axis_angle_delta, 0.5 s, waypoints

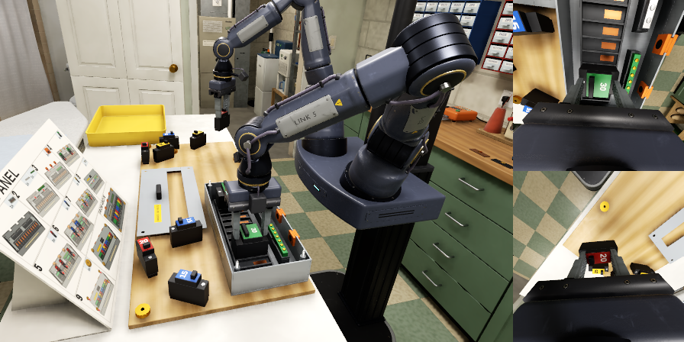R 397 -331 180, 0 -1 -100, 65 76 0, 43. L 436 256 87, 0 0 -100, -100 -2 0, 54. Base. Camera 602 810 532, -26 -85 -45, -96 27 6

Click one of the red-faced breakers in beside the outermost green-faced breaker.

right position: 1.3 14.0 0.6; rotation: 0.00 0.01 1.00 43.9; gripper: 3.4
left position: -3.9 3.2 5.6; rotation: 0.00 -0.01 -1.00 7.8; gripper: 5.7
base: 0.0 0.0 0.0
